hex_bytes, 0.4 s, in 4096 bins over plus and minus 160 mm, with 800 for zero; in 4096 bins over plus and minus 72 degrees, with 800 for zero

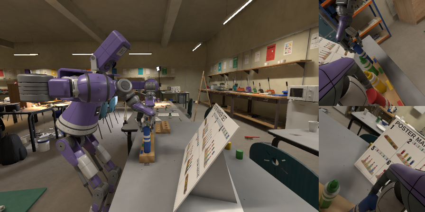R -63 210 651, -3 100 2, 100 3 3, 13, tips 12 27 124, 18 65 125, 7 45 62, -11 43 56. L -75 208 892, 0 100 -1, -2 1 100, 14, tips 14 -27 124, 15 -65 125, 6 -45 63, -10 -43 56. Base. Camera 1181, 0 15 99, 100 1 0

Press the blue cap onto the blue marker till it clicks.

7FD7FF7E8800800800FE78168098007FE8138088008008008008008008007FF7E8800800800FEE800800800800800800800800800800800800800800800
